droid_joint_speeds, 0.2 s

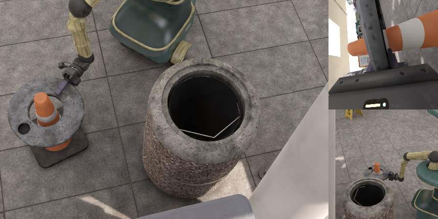R joints 26 112 11 70 -30 -83 -100, 647 -107 326, 100 2 -6, -6 -1 -100, 25. Torso joints 416. Camera 1254 634 2164, -40 -15 -91, -51 86 8

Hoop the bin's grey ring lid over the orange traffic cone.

[0.00, -0.02, -0.01, 0.03, 0.00, -0.01, 0.00, 1.00, -0.100]
